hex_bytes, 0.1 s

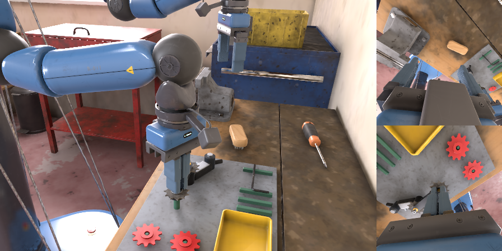R -15 335 441, 0 100 0, -71 0 -71, 7. L 113 200 783, 0 100 0, 25 0 -97, 94. Base. Camera 1202, 1 45 90, 100 -2 0

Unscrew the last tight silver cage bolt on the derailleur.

800800800801800781C39800800800800800800000800800800
